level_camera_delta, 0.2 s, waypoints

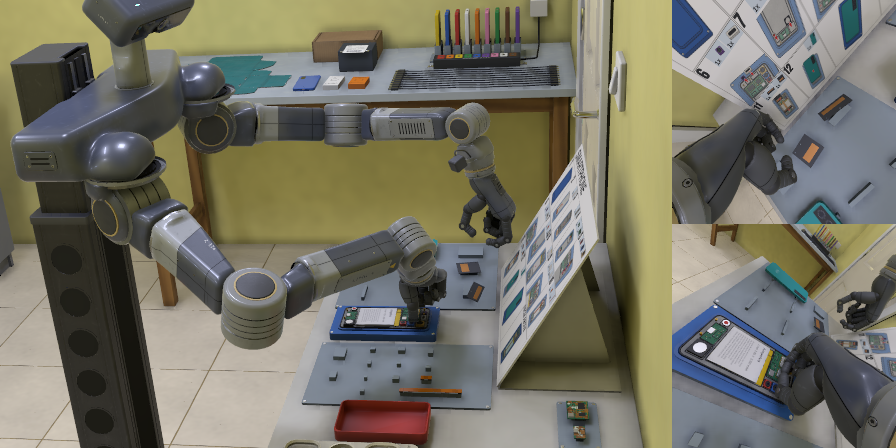R 74 880 1577, 0 100 3, 21 -3 98, 0, tips 18 39 107, 19 51 108, 7 43 74, -10 40 66, -22 39 60. L 217 837 1787, -37 92 13, -84 -39 39, 11, tips 18 -28 107, 18 -65 108, 6 -44 74, -10 -40 66, -21 -39 60. Base. Camera 895, -3 40 92, 100 8 0

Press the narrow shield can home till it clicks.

R500505500498500500500t500501499i500498499m500500500r500500499l500500500 L500500500500500500501t500500500i500500500m500500501r500500499l500500499 B501499500
